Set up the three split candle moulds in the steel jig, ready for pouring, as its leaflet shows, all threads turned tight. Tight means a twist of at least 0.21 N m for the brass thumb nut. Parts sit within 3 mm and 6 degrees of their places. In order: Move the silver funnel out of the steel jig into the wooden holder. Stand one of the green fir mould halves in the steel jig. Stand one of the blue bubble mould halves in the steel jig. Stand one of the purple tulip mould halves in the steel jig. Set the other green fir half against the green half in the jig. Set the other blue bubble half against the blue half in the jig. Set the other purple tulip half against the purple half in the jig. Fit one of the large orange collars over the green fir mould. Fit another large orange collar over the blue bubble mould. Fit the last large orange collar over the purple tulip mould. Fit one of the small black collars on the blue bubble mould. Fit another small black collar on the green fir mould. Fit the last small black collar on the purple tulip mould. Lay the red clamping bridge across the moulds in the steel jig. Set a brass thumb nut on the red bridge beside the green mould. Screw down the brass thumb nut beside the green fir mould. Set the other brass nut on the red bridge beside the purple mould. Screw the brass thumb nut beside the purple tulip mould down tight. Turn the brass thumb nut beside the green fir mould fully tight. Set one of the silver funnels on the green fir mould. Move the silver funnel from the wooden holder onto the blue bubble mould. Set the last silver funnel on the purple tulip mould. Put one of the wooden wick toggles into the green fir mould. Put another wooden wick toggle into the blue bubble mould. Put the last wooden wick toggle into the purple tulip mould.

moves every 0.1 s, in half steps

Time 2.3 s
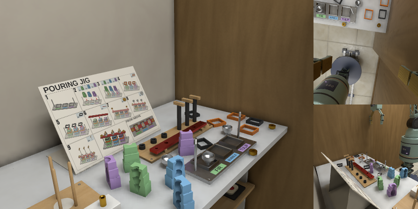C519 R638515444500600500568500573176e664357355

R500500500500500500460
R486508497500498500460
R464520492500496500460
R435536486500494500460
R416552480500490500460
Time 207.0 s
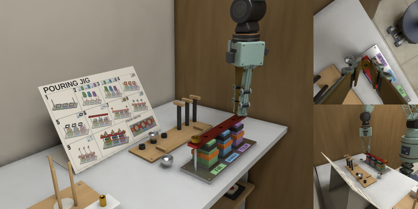C519 R572579463500600500503500400025e610395412

R500502500500582500500
R500502500500580500500
R500502500500580500500
R500502500500574500500
R500502500500548500500
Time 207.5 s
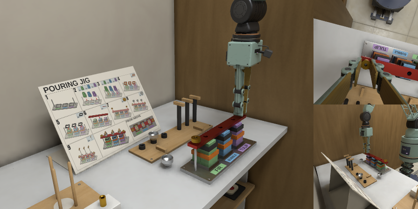C519 R572579463500600500436500423025e610395412

hold
hold
hold
R500500500500498500511
hold
hold
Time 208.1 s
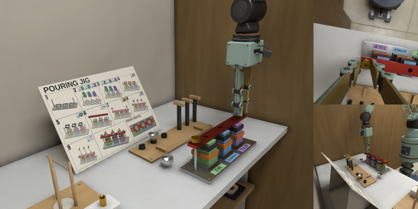C519 R572579463500600500434500425035e610395412

hold
hold
hold
R498500499500482500500
R498500499500450500500
R500500500500426500500
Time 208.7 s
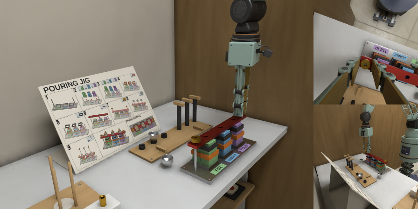C519 R572579463500600500455500411036e610395412

R502500501500420500500
R500500500500420500500
R500500500500420500500
R500500500500420500500
R500500500500420500500
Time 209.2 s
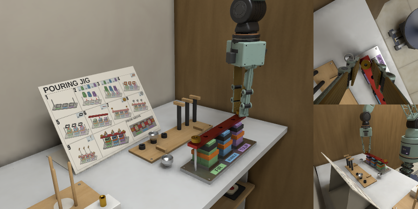C519 R572579463500600500528500404036e610395412

R500500500500420500500
R500500500500420500500
R500500500500420500500
R500500500500418500500
R500500500500420500500
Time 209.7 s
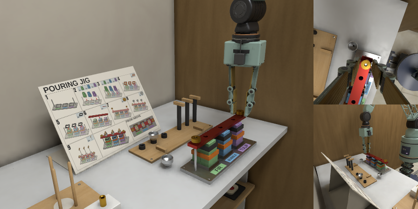C519 R572579463500600500587500450036e610395412

R500500500500420500500
R500500500500420500500
R500500500500420500500
R500500500500420500500
R500500500500420500500
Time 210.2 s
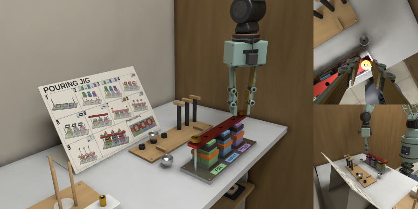C519 R572579463500600500597500523036e610395412

R500500500500420500500
R500500500500420500500
R500500500500420500500
R500500500500420500500
R500500500500418500500
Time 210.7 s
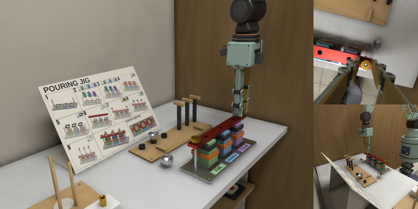C519 R572579463500600500555500584036e610395412

R500500500500420500500
R500500500500420500500
R500500500500420500500
R500500500500420500500
R500500500500420500500
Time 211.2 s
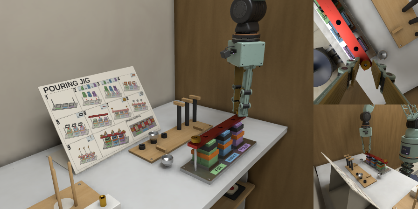C519 R572579463500600500482500598036e610395412

R500500500500420500500
R500500500500420500500
R500500500500420500500
R500500500500420500500
R500500500500418500500
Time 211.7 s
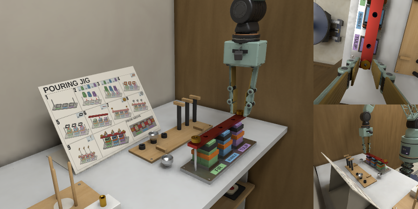C519 R572579463500600500424500565036e610395412

R500500500500420500500
R500500500500420500500
R500500500500420500500
R500500500500426500479
R500500500500456500500
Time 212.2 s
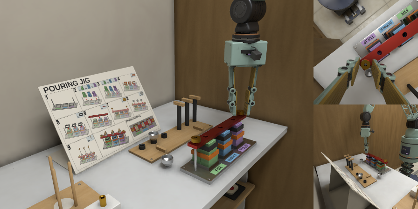C519 R572579463500600500400500492035e610395412

hold
hold
hold
hold
R500500500500508500500
R500500500500538500500
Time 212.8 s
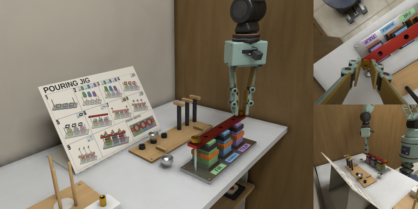C519 R572579463500600500400500492025e610395412

R498500499500566500500
R498500499500578500500
R498500499500580500500
R500500500500582500500
R500500500500580500500
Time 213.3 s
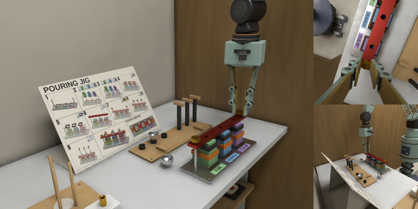C519 R572579463500600500419500558025e610395412

R498500499500580500500
R498500499500580500500
R498500499500582500500
R498500499500582500500
R498500499500580500500
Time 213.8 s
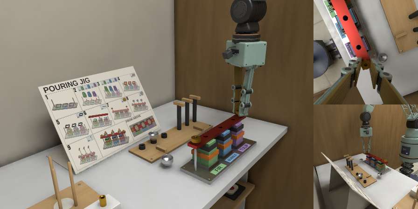C519 R572579463500600500481500598025e610395412

R498500499500580500500
R498500499500580500500
R498500499500580500500
R498502499500582500500
R498502499500582500500
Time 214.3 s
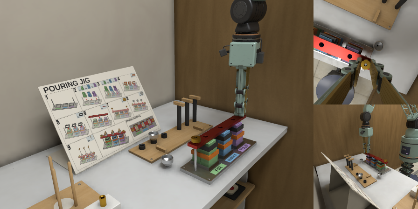C519 R572579463500600500554500584025e610395412

R498502499500580500500
R498502499500580500500
R500502500500580500500
R500502500500580500500
R498502499500582500500
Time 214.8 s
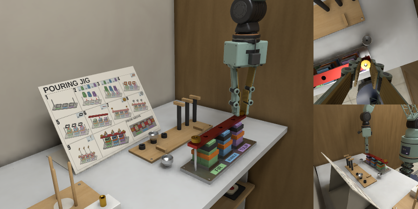C519 R572579463500600500597500525025e610395412

R498502499500582500500
R500502500500580500500
R500502500500580500500
R500502500500580500500
R500502500500580500500
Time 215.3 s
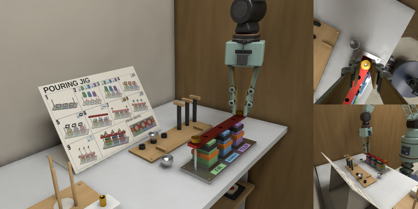C519 R572579463500600500587500451025e610395412

R500502500500580500500
R500502500500580500500
R500502500500582500500
R500502500500582500500
R500502500500580500500
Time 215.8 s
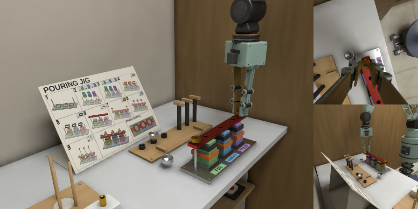C519 R572579463500600500529500404025e610395412

R500502500500580500500
R500502500500580500500
R500502500500582500500
R500502500500580500500
R500502500500580500500
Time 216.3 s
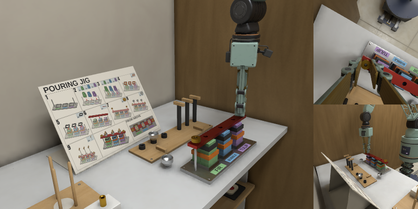C519 R572579463500600500456500410025e610395412

R500502500500556500500
R500502500500524500500
hold
hold
R500502500500498500511
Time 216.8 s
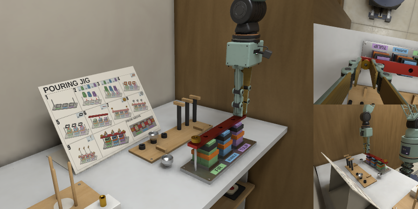C519 R572579463500600500434500425025e610395412

hold
hold
hold
R500498500500490500500
R500498500500460500500
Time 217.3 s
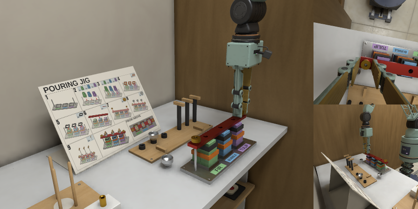C519 R572579463500600500436500423036e609395412

R500500500500430500500
R500500500500418500500
R500500500500418500500
R500500500500418500500
R500500500500418500500
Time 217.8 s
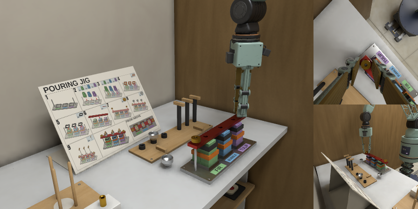C519 R572579463500600500503500400036e609395412

R500500500500418500500
R500500500500418500500
R500500500500418500500
R500500500500420500500
R500500500500418500500
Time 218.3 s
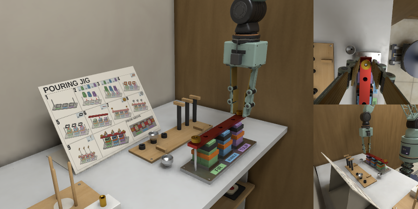C519 R572579463500600500571500430036e610395412

R500500500500418500500
R500500500500418500500
R500500500500418500500
R500500500500418500500
R500500500500418500500
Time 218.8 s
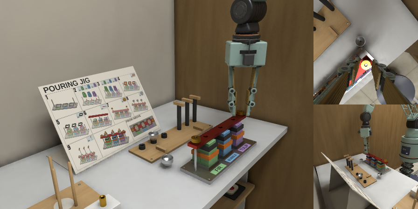C519 R572579463500600500600500500036e610395412

R500500500500420500500
R500500500500420500500
R500500500500418500500
R500500500501418498500
R500500500501418498500
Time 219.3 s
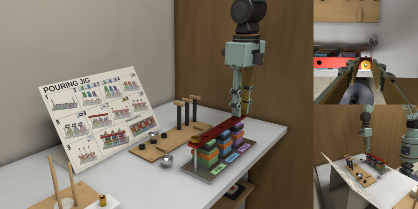C519 R572579463500600500572500570036e610395412

R498500499500418500500
R500500500500418500500
R500500500500418500500
R500500500500418500500
R500500500500418500500
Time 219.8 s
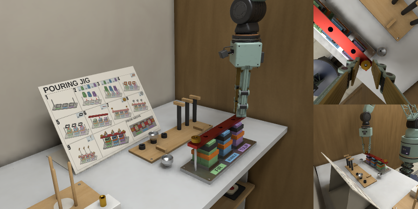C519 R572579463500600500503500600036e609395412

R500500500500418500500
R500500500500420500500
R500500500500418500500
R500500500500418500500
R500500500500418500500
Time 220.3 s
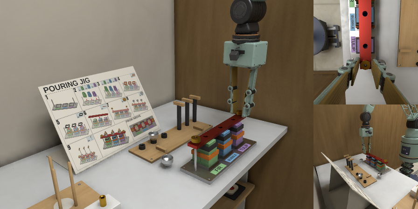C519 R572579463500600500438500578036e609395412

R500500500500418500500
R500500500500418500500
R500500500500420500500
R500500500500420500500
R500500500500418500500
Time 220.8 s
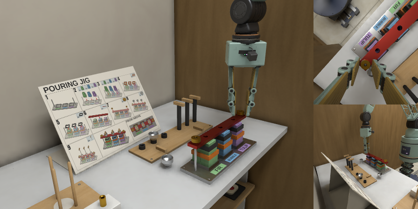C519 R572579463500600500400500506036e609395412

R500500500500418500500
R500500500500434500479
R500500500500466500500
hold
hold
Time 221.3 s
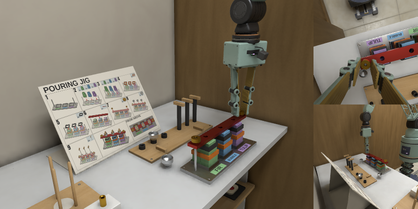C519 R572579463500600500408500461027e609395412

hold
hold
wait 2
R500500500500530500500
R500500500500562500500
R498500499500574500500
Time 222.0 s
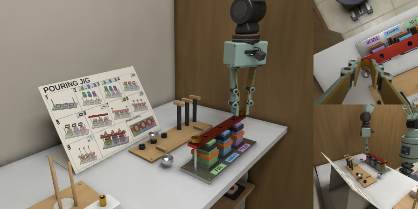C519 R572579463500600500402500482027e609395412

R498500499500572500500
R498500499500572500500
R498500499500570500500
R498500499500554500500
R498500499500536500500
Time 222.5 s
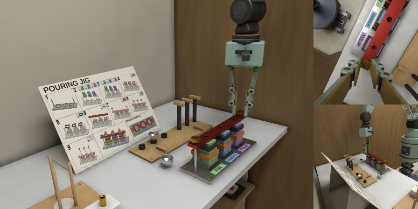C519 R572579463500600500410500543027e609395412

R498500499500526500500
R498500499500524500500
R498500499500524500500
R498500499500526500500
R498500499500544500500
